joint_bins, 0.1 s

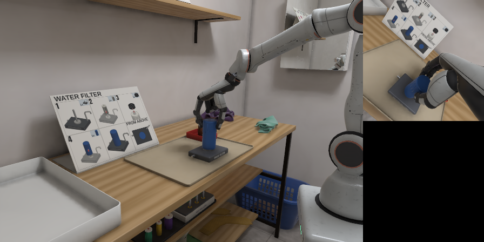R joints 33 -3 117 15 42 -51, 539 -217 960, -2 2 -100, 99 -15 -2, 49, tips 22 30 177, 34 100 178, 8 99 177, -14 60 80, -31 59 72. Torso joints 406. Base. Camera 283 806 1240, 34 -91 -25, -94 -35 2

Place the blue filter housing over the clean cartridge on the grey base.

123 125 131 109 121 164 64 128 128 128 128 128 128 128 128 128 128 128 128 128 128 128 128 128 128 128
